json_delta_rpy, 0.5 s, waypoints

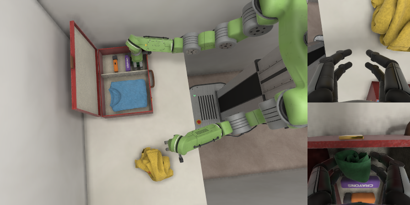R 616 -275 22, 0 0 -100, 0 100 0, 59, tips 18 -38 147, 18 38 147, -18 38 146, -18 -38 146. L 454 282 111, 0 0 -100, 100 9 0, 33, tips 18 25 147, 18 -25 147, -18 -25 147, -18 25 147. Base. Camera 565 253 1257, -2 -19 -98, -99 11 -1

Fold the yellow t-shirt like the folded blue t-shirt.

{"right": {"position": {"x": 0.0, "y": -0.2, "z": 0.0}, "grip": 0.61, "thumb": {"thumb_x": 0.0, "thumb_y": -9.1, "thumb_z": 0.0}, "index": {"index_x": 0.0, "index_y": 9.3, "index_z": 0.0}, "middle": {"middle_x": 0.0, "middle_y": 9.4, "middle_z": 0.0}, "ring": {"ring_x": 0.0, "ring_y": -9.3, "ring_z": 0.0}}, "left": {"position": {"x": 0.1, "y": -0.1, "z": -0.1}, "grip": 0.27, "thumb": {"thumb_x": 0.0, "thumb_y": -0.6, "thumb_z": 0.0}, "index": {"index_x": 0.0, "index_y": 0.6, "index_z": -0.1}, "middle": {"middle_x": 0.0, "middle_y": 0.6, "middle_z": -0.1}, "ring": {"ring_x": 0.0, "ring_y": 0.1, "ring_z": 0.0}}, "base": {"forward": -0.1, "left": 0.0, "turn_left": 0.0}}
